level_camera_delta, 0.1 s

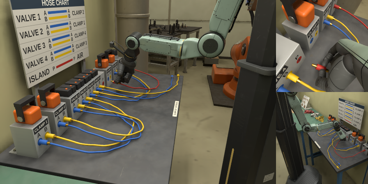R -113 412 1075, -42 86 -30, 14 38 91, 0, tips 23 44 127, 24 71 129, 8 54 76, -13 52 67. Base. Camera 462, 0 39 92, 100 0 0

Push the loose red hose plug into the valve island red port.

R497502496497500502500t503521488i504479488m500500500r500500499 B500500500
